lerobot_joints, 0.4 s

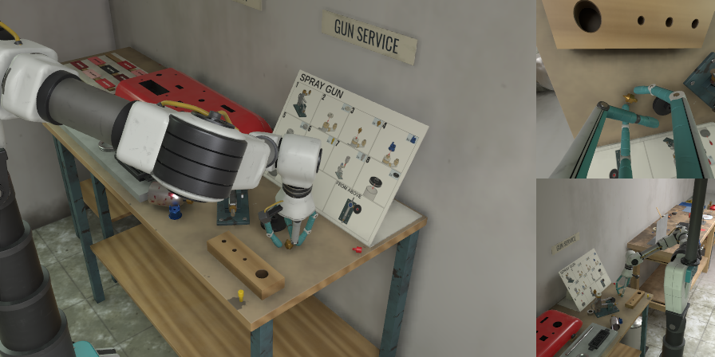R joints 73 70 -104 107 80 -50 -21, 512 -358 10, 13 22 -97, 49 83 26, 56, tips 0 54 154, 21 13 200, -21 12 200. Torso joints 472. Base. Camera -129 -1076 814, 53 65 -54, 78 -63 0
{"j1.pos": 73.5, "j2.pos": 69.6, "j3.pos": -104.2, "j4.pos": 106.8, "j5.pos": 80.1, "j6.pos": -49.5, "j7.pos": -21.1, "grip.pos": 32, "thumb_x.pos": 0.0, "thumb_y.pos": 53.7, "thumb_z.pos": 153.9, "index_x.pos": 21.2, "index_y.pos": 12.6, "index_z.pos": 199.5, "middle_x.pos": -21.2, "middle_y.pos": 11.9, "middle_z.pos": 199.8, "t1.pos": 471.7, "forward.pos": 0.0, "left.pos": 0.0, "turn_left.pos": 0.0}

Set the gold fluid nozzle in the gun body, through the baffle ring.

{"j1.pos": 73.5, "j2.pos": 69.6, "j3.pos": -104.2, "j4.pos": 106.8, "j5.pos": 80.1, "j6.pos": -49.5, "j7.pos": -21.0, "grip.pos": 18, "thumb_x.pos": 0.0, "thumb_y.pos": 53.6, "thumb_z.pos": 154.7, "index_x.pos": 11.5, "index_y.pos": 6.5, "index_z.pos": 199.6, "middle_x.pos": -11.3, "middle_y.pos": 6.8, "middle_z.pos": 199.9, "t1.pos": 471.7, "forward.pos": 0.0, "left.pos": -0.1, "turn_left.pos": 0.0}
